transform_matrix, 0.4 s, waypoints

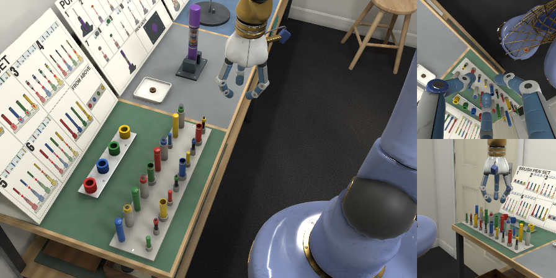R 352 -237 226, -1 0 -100, -27 96 0, 36, tips 0 -29 147, 21 12 147, -21 12 147. Base. Camera 257 420 801, 15 -64 -75, -95 -31 7
matrix: -0.964 -0.266 -0.007 0.352 -0.266 0.964 -0.001 -0.237 0.007 0.000 -1.000 0.226; gripper: 0.036; thumb: 0.000 -0.029 0.147; index: 0.021 0.012 0.147; middle: -0.021 0.012 0.147
base: 0.000 0.000 0.000

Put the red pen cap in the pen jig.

matrix: -0.939 -0.343 0.001 0.393 -0.343 0.939 -0.007 -0.234 0.001 -0.007 -1.000 0.198; gripper: 0.021; thumb: 0.000 -0.021 0.145; index: 0.012 0.007 0.144; middle: -0.012 0.007 0.144
